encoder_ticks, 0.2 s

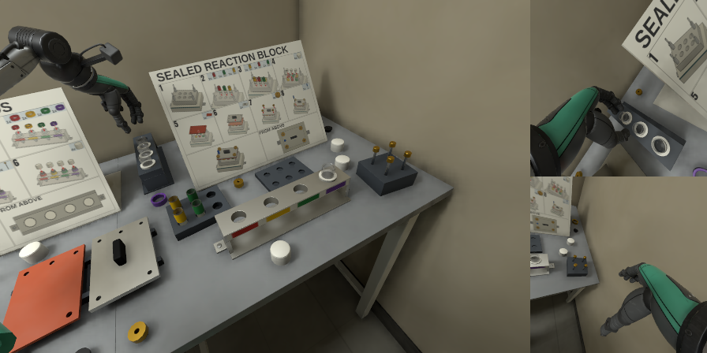R joints 116 48 -61 103 -102 101 -134, 530 -169 306, 0 1 -100, 100 9 1, 96, tips 15 -12 123, 21 106 124, 4 106 125, -13 107 122, -28 104 102. L joints 89 86 -58 82 75 -74 19, 534 591 154, -1 -1 -100, -91 -40 2, 37, tips 15 -21 124, 24 -73 125, 6 -73 125, -10 -40 66, -22 -39 59. Torso joints 161. Base. Head 24 27. Camera 187 37 390, 68 36 -64, 40 -91 -10
3363,2592,1356,3225,886,3194,528,96,15,-12,123,21,106,124,4,106,125,-13,107,122,-28,104,102,3064,3025,1392,2983,2901,1210,2267,37,15,-21,124,24,-73,125,6,-73,125,-10,-40,66,-22,-39,59,161,0,0,2048,2322,2360

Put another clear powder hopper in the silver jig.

3364,2592,1357,3225,887,3195,528,96,15,-12,123,21,106,124,4,106,125,-13,107,122,-28,104,102,3102,2980,1327,2887,2887,1257,2236,37,15,-21,124,24,-73,125,6,-73,125,-10,-40,66,-21,-39,60,160,0,0,2048,2322,2360
